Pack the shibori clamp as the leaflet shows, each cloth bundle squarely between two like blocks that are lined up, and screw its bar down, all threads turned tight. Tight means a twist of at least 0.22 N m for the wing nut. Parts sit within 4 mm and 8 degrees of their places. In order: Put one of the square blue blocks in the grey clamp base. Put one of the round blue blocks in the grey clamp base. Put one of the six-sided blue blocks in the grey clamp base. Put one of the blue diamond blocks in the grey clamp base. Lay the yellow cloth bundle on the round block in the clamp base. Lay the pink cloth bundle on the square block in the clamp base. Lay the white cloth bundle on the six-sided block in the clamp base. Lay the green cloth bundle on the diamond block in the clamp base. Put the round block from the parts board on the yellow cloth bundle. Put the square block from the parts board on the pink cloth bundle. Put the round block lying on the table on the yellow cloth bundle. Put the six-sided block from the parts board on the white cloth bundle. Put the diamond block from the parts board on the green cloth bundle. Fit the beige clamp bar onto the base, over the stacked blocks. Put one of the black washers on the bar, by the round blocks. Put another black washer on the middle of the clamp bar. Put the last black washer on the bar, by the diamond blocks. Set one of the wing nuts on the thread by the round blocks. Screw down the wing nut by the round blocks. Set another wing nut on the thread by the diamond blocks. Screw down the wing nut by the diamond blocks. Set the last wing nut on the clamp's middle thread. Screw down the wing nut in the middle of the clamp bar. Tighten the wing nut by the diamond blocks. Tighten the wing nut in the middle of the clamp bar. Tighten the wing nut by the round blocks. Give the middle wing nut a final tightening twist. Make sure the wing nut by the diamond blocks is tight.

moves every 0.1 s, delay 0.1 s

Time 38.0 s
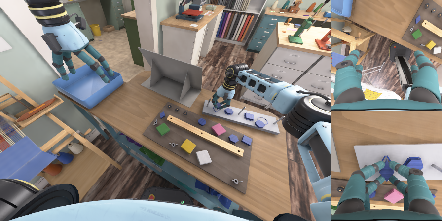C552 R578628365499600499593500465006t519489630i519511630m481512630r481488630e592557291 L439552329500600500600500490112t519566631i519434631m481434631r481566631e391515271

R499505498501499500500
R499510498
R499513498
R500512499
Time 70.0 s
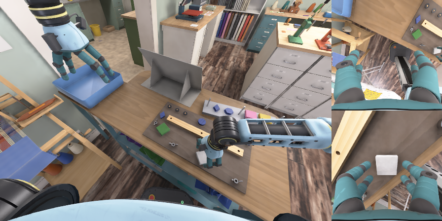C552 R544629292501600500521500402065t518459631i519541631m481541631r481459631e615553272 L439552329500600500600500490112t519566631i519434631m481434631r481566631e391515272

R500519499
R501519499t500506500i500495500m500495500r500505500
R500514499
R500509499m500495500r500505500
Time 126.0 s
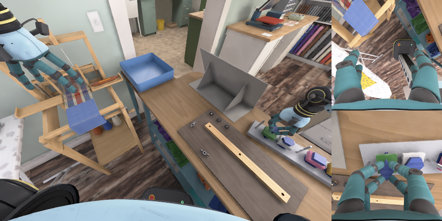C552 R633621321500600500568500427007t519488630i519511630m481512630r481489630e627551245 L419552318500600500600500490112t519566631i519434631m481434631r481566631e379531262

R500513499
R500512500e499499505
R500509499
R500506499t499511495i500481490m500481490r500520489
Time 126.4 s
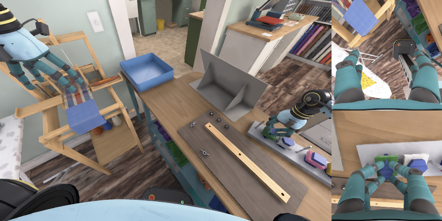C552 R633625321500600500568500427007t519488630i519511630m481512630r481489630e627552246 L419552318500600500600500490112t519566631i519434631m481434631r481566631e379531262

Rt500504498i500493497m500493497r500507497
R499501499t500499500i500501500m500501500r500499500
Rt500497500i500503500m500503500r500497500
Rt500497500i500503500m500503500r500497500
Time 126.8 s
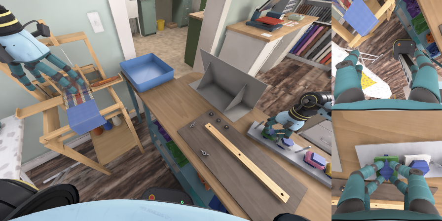C552 R633627321500600500568500427009t519487630i519512630m481513630r481487631e627552247 L419553318500600500600500490112t519566631i519434631m481434631r481566631e379532262

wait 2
Ri500503500m500502500r500497500
Rt500499501i500503500m500503500
Rt500498501i500503500r500497500
hold
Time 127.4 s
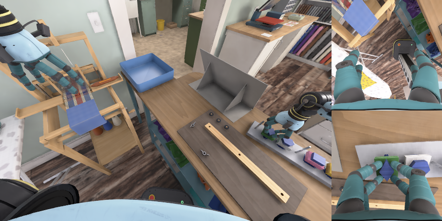C552 R633627321500600500568500427016t519484630i519516631m481516630r481484631e626552247 L419553318500600500600500490112t519566631i519434631m481434631r481566631e379532262

Rm500501501
Ri500501501m500501501
Rt499499500
hold
R500494499
R500484499
R497476497500498500500
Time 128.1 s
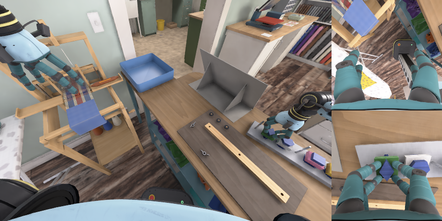C552 R633627321500600500568500427022t518481631i519519631m481519631r481481631e627552246 L419553318500600500600500490112t519566631i519434631m481434631r481566631e379532262

R491473494500494500500
R480478489500486500500
R468488482499475500500
R458498476499465500500t500488501i500512500m500512500r500487501
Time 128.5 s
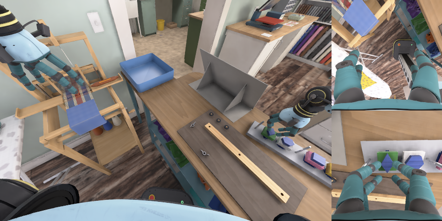C552 R631620320500600501571500429022t518481631i519519632m481519631r481481631e627551243 L419553318500600500600500490112t519566631i519434631m481434631r481566631e379532262

R453507473499458500500t500487501i500513500m500513500
R451512472500454501500t500489500
R451514472499451501500i500506499
R452515472499450501500r500497499
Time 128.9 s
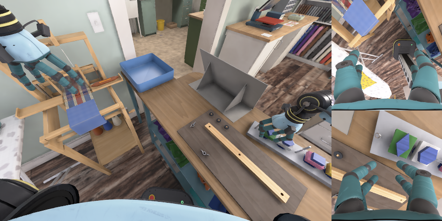C552 R617620312501600500594499465044t518469632i519530632m481530631r481470632e628551237 L419553318500600500600500490112t519566631i519434631m481434631r481566631e379532262

R452515472499450501500
R452516472500452501500
R452516472500455501500
R455515474500461501500
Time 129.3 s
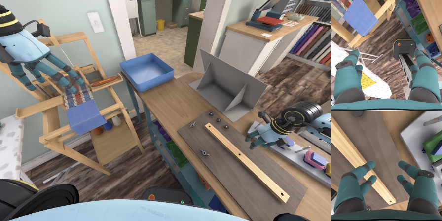C552 R602625303501600500598499519048t518468631i519532631m481532631r481468631e628552234 L419553318500600500600500490112t519566631i519434631m481434631r481566631e379532262

R461512477499469501500
R471509483499479501500
R483505489
R493502495500495501500
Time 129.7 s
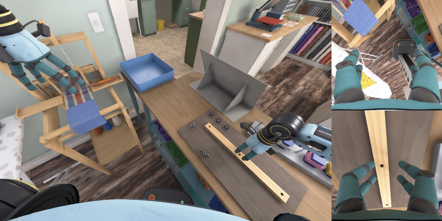C552 R590629297501600500586499552048t518468631i519532631m481532631r481468631e628553234 L419553318500600500600500490112t519566631i519434631m481434631r481566631e379532262

hold
hold
hold
R500508500
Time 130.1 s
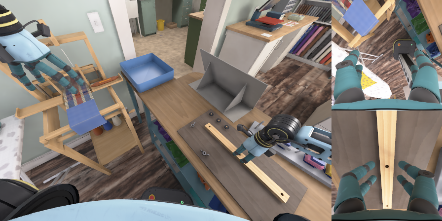C552 R587630295500600500582500558048t518468631i519532631m481532631r481468631e628553234 L419553318500600500600500490112t519566631i519434631m481434631r481566631e379532262

R500515500
R500520500
R500519499t500506500i500494500m500495500r500506500
R500514499t500511500i500489500r500511500
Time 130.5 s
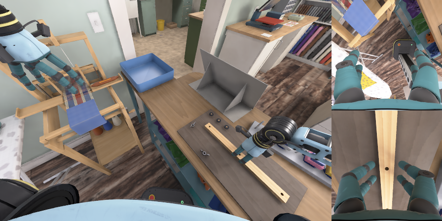C552 R587634295500600500582501558048t518468631i519532631m481532631r481468631e628554235 L419553318500600500600500490112t519566631i519434631m481434631r481566631e379532262

R500509498t500505500i500490500m500495500
Rt500505500i500495500m500494500r500505500
Rt501500500i500501500m500494500r500499500
Rt500504499i500493499m500493499r500506499
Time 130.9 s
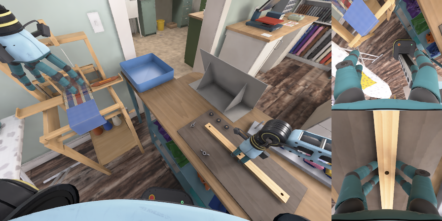C552 R587637295500600500582500558034t518475631i519525631m481527631r481476631e628555236 L419553318500600500600500490112t519566631i519434631m481434631r481566631e379532262

Rt500513496i500478493m500480493r500521493
Rt500522491i500465484m500468485r500534484
Rt500523490i500464482m500467483r500535482
R501494499t500521492i500467485m500470486r500532485
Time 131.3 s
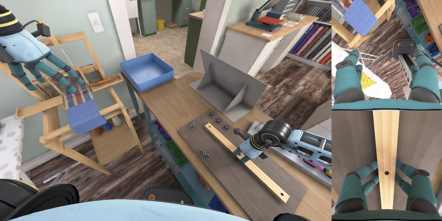C552 R587638295500600500582500558030t518477630i519523631m481523631r481477631e628555236 L419553318500600500600500490112t519566631i519434631m481434631r481566631e379532262

R503484500t500520492i500468485r500531486
R514475500500499500500t500519493
R529472501500498500500i500469485m500471487
R546474501500497499500
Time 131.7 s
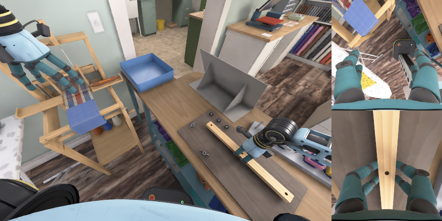C552 R590633295500600500581500558030t519478630i519523631m481523631r481477630e628554234 L419553318500600500600500490112t519566631i519434631m481434631r481566631e379532262

R558476501500496499500
R564478501500495500500
R567479501500495500500
R568479502500495500500
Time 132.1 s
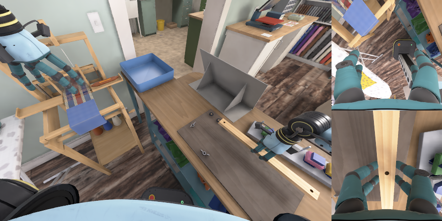C552 R607626296499600500579500562029t519478630i519523631m481523631r481477630e628552226 L419553318500600500600500490112t519566631i519434631m481434631r481566631e379532262

R568478502500494499500
R568478501500494499500
R567479501500494499500
R566480502500495499500
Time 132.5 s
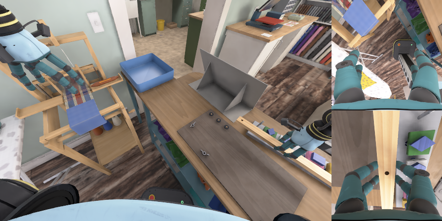C552 R629619297499600500575501567029t519478630i519523631m481523631r481478630e628551222 L419553318500600500600500490112t519566631i519434631m481434631r481566631e379532262

R563483502500496499500
R556487502500496499500
R547492501
R534496500
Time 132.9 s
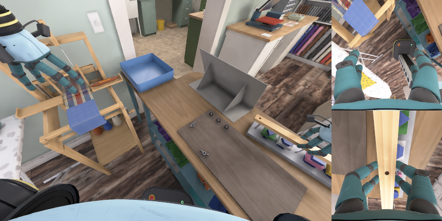C552 R647614298499600500572501570029t519478630i519523631m481523631r481478630e628550224 L419553318500600500600500490112t519566631i519434631m481434631r481566631e379532262

hold
hold
hold
R500498500
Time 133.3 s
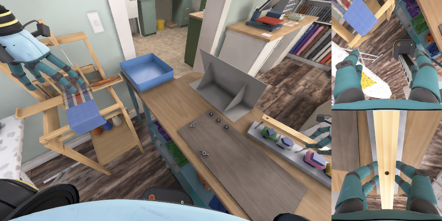C552 R655614298499600500571501571029t519478630i519523631m481523631r481478630e628551227 L419553318500600500600500490112t519566631i519434631m481434631r481566631e379532262

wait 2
R499501499
R499504499
R499506499
R499506499
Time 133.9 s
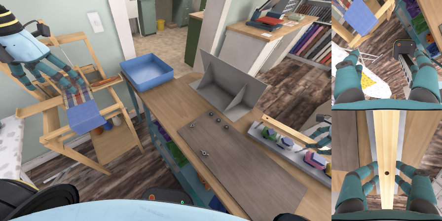C552 R656614298500600500571500571029t519478630i519523631m481523631r481478630e628551227 L419553318500600500600500490112t519566631i519434631m481434631r481566631e379532262

R499506499
R499505499
R499505499
R499504499
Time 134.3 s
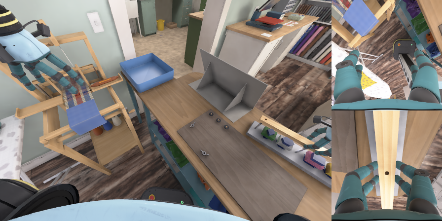C552 R656616298500600500571500571029t519478630i519523631m481523631r481478630e628551227 L419553318500600500600500490112t519566631i519434631m481434631r481566631e379532262

hold
hold
hold
hold
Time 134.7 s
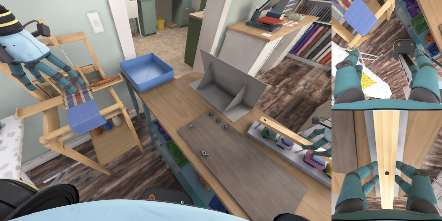C552 R656618298500600500571500571029t519478630i519523631m481523631r481478630e628551228 L419553318500600500600500490112t519566631i519434631m481434631r481566631e379532262

R499503499
R499508499
R499512499
R500513499
R500512499
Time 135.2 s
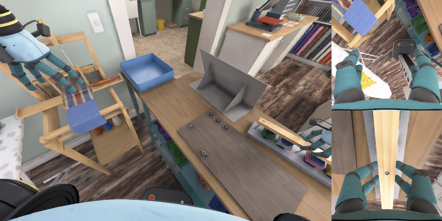C552 R655621298500600500571500571029t519478630i519523631m481523631r481478630e628551228 L419553318500600500600500490112t519566631i519434631m481434631r481566631e379532262

R499510499t500514496i500475490m500477491r500524491
R499506499t500505499i500491498m500492498r500508498
Rt500499500i500501500m500501500r500499500
Rt500497500i500503500m500503500r500497500
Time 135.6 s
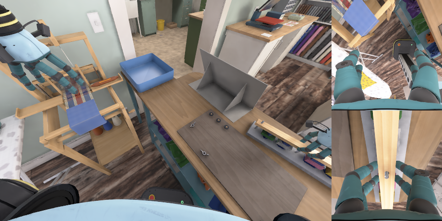C552 R656624298500600500571500571031t519477631i519524631m481524631r481477631e628552229 L419553318500600500600500490112t519566631i519434631m481434631r481566631e379532262

Rt500496500i500505500m500505500r500495500
hold
Rt500498500
Rt500498500i500502500r500498500
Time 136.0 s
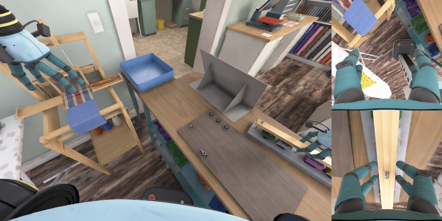C552 R656624298500600500571500571040t519473631i519529631m481529631r481472631e628552229 L419553318500600500600500490112t519566631i519434631m481434631r481566631e379532262

Rm500501500
Rt500498500
Rr500499500
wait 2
R499489499
R498480500
R492474503
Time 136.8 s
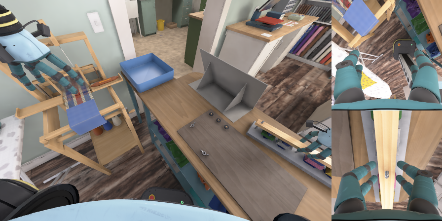C552 R656623298500600500571500571043t519470631i519530631m481529631r481471631e628552229 L419553318500600500600500490112t519566631i519434631m481434631r481566631e379532262

R483476507
R468482514
R454490521t500504500i500496500m500497500r500503500
R443495526t500506499i500490498m500490498r500509498
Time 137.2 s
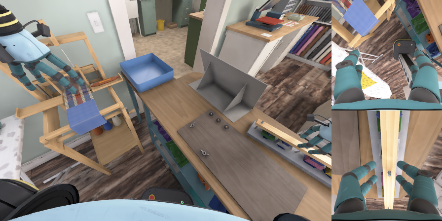C551 R651616301500600500571500571043t519470631i519530631m481529631r481470631e628551228 L419553318500600500600500490112t519566631i519434631m481434631r481566631e379532262

R437498529t500503500i500497500m500497500r500503500
R434498530t500507499i500487497m500487497r500512498
R433499531t500499501i500502501m500502501r500498501
R433505530
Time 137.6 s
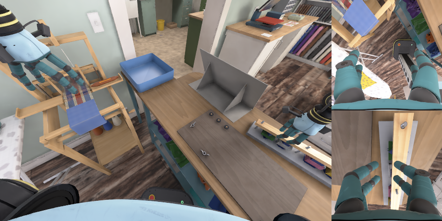C552 R630615311500600500571500571028t519477630i519521630m481521630r481479630e628552233 L419553318500600500600500490112t519566631i519434631m481434631r481566631e379532262

R434511530e495506538
R436520529501499500500e492507542
R438525528e489508544
R441528527i500501500
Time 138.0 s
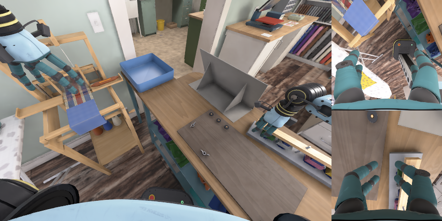C552 R609619320501600500570500571035t519474631i519525631m481525631r481474631e627553245 L419553318500600500600500490112t519566631i519434631m481434631r481566631e379532262

R446528524
R454525520
R464520516
R477513509
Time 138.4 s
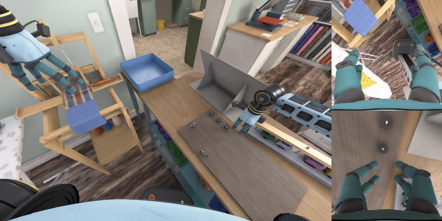C552 R593628328501600500570500571036t519474631i519526631m481526631r481474631e623557258 L419553318500600500600500490112t519566631i519434631m481434631r481566631e379532262

R488507504
hold
hold
hold
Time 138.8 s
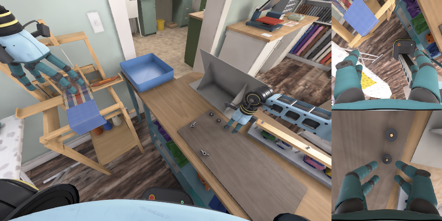C552 R588631330501600500570499571036t519474631i519526631m481526631r481474631e620559262 L419553318500600500600500490112t519566631i519434631m481434631r481566631e379532262

hold
R501507500
R501514500500500501500
R501518499
R500517499t500505500i500495500m500495500r500505500
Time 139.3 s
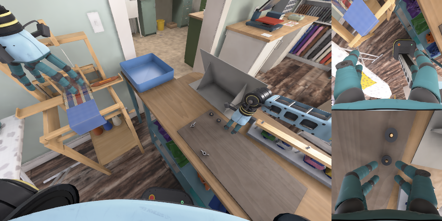C552 R588633330500600500570500571036t519474631i519526631m481526631r481474631e620559262 L419553318500600500600500490112t519566631i519434631m481434631r481566631e379532262

R500513499
R500509499t500505500i500495500m500495500
Rt500505500i500495500m500495500r500504500
R500502499t500502499i500496499m500497499
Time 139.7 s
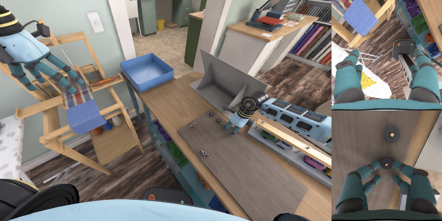C552 R588638330500600500570500571026t519479631i519521631m481521631r481478631e619561263 L419553318500600500600500490112t519566631i519434631m481434631r481566631e379532262

Rt500505498i500491497m500492497r500508498
Rt500508497i500486495m500487495r500513496
Rt500509497i500486495m500487495r500513495
hold
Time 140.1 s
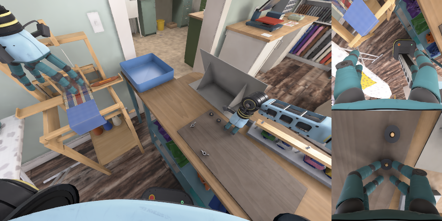C552 R588638330500600500570500571020t519482630i519518630m481511628r481488629e619561263 L419553318500600500600500490112t519566631i519434631m481434631r481566631e379532262

R500496499t500509497i500486495r500505498
R500491499t500509498i500487496m500498500r500502500
R501485498r500501500
R504482497500501500500t500508498i500488496m500499500
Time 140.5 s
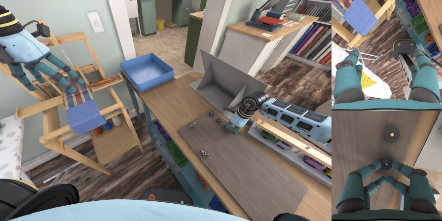C552 R588637330500600500570500571019t519482630i519518631m481507626r481493627e620561263 L419553318500600500600500490112t519566631i519434631m481434631r481566631e379532262

R513480490500502500500t500506499i500489497m500501501r500499501
R528478479500503500500t500504499i500492498m500504502r500496502
R543475468500505500500t500503499i500494498m500506502r500494502
R556473458500507500500t500502499i500496499m500507502r500493502
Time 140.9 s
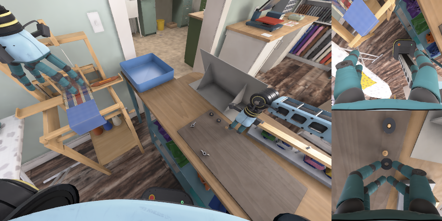C552 R594630326500600501572500570020t519482631i519518631m481508628r481491628e622559258 L419553318500600500600500490112t519566631i519434631m481434631r481566631e379532261

R564474453499508500500t500501500i500497499m500506502r500494502
R568477449499509500500
R570480448499510500500t500504499i500494498m500499500r500501500
R571483447499512500500
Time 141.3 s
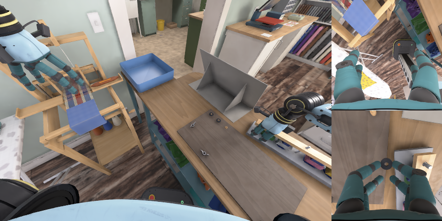C552 R613622313499600501577500563021t519481631i519518631m481514630r481484630e628554240 L419553318500600500600500490112t519566631i519434631m481434631r481566631e379532262

R572485447499512500500t500505498m500497499r500503499
R572485447499513499500t500504499m500499500r500501500e496492453
R572486447499513499500t500503499i500495499r500499500e495495458
R572488447499513499500m500501501e493496465
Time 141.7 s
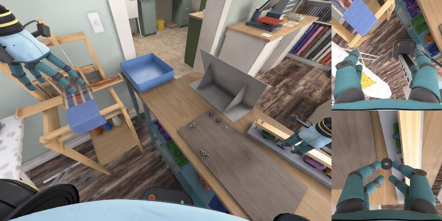C551 R636617296499600501585500552020t519482631i519518631m481512629r481487630e628549223 L419553318500600500600500490112t519566631i519434631m481434631r481566631e379531262

R571491446499512500500i500496499m500502500e494498472
R572495446499512500500t500502500m500502501r500498501
R572497446500512499500i500496499
R572499446500511499500r500499500
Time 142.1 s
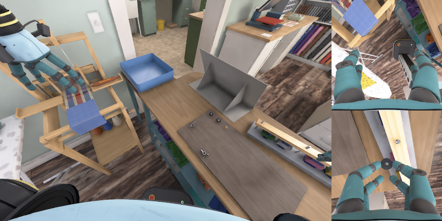C551 R659615280499600500592501540021t519481631i519519631m481514630r481485630e626549213 L419553318500600500600500490112t519566631i519434631m481434631r481566631e379532262

R568500448499510499500
R563500452499508499500i500497499r500499500
R554500459499507499500m500501500
R544499467500505498500t500502499i500498499
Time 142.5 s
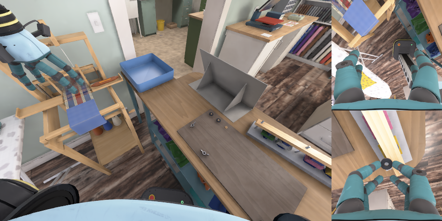C551 R681615265498600500595502530021t519481631i519519631m481515631r481484630e626548213 L419553318500600500600500490112t519566631i519434631m481434631r481566631e379532262

R530499477r500498500
R517499486m500501500
Ri500496499r500500501
Rt500504499i500492498m500496499r500505499
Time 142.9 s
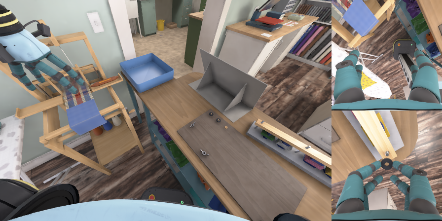C551 R691615257499600501596501527022t519482631i519519631m481516631r481482630e627549216 L419553318500600500600500490112t519566631i519434631m481434631r481566631e379532262

Rt500506499i500489497m500493498r500508498
Rt500506498i500490497
R499500501t500504499i500494498m500498499r500501499
R497502508t500503499i500495499m500502501r500497501
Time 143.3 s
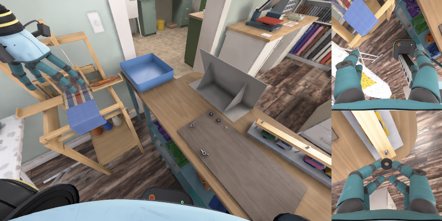C551 R691615257500600500596500527020t519482631i519518631m481511629r481488629e627549217 L419553318500600500600500490112t519566631i519434631m481434631r481566631e379532262

R495504514i500496499m500504501r500496501
R495505514t500502499i500497499m500504501r500496501
R496506508t500501500m500504501r500497501
R498507503i500497499r500497501
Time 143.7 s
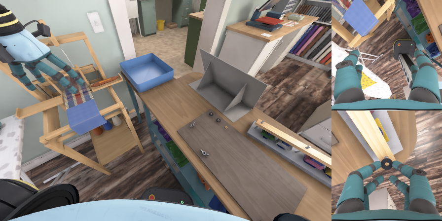C551 R690616261500600500596500527021t519482631i519519631m481514630r481485630e627549218 L419553318500600500600500490112t519566631i519434631m481434631r481566631e379532262

R498507500i500496499m500501500r500499500
R499507499t500503499
R499506499
R499504499i500497499
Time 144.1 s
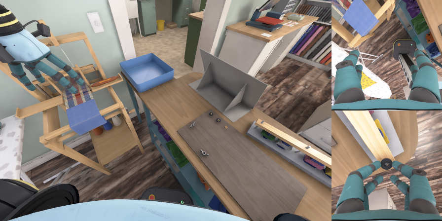C551 R690619262500600500596500527021t519481631i519519631m481515630r481484630e627550219 L419553318500600500600500490112t519566631i519434631m481434631r481566631e379532262

Ri500496499m500499500r500501500
Rt500504499i500494499m500498500r500502500
Ri500493498m500497499
Ri500494498
